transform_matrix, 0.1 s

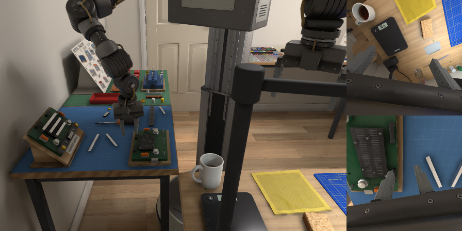R 407 -154 65, 0 0 -100, 80 -60 0, 40. L 398 412 363, 0 0 -100, 0 100 0, 110. Camera 998 479 590, -72 -51 -47, -59 81 2
right matrix: 0.599 0.801 0.003 0.407 0.801 -0.599 -0.005 -0.154 -0.002 0.005 -1.000 0.065; gripper: 0.040
left matrix: -1.000 0.000 -0.001 0.398 0.000 1.000 -0.001 0.412 0.001 -0.001 -1.000 0.363; gripper: 0.110

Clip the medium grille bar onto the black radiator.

right matrix: 0.442 0.897 0.004 0.427 0.897 -0.442 -0.004 -0.208 -0.002 0.005 -1.000 0.058; gripper: 0.021
left matrix: -1.000 -0.001 0.000 0.398 -0.001 1.000 0.000 0.412 0.000 0.000 -1.000 0.363
